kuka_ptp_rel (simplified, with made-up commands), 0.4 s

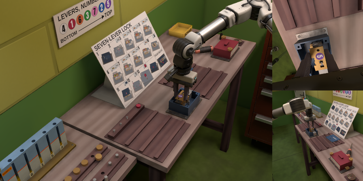R joints 40 107 -99 115 -78 74 156, 667 128 58, 0 0 -100, 99 11 0, 33. Torso joints 660. Base. Camera 107 1068 882, 52 -61 -59, -78 -63 -4

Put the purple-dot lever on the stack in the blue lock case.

PTP_REL {A1 -0.38, A2 -0.77, A3 -1.34, A4 -0.01, A5 -1.26, A6 -0.89, A7 0.33}
GRIP(0.2)
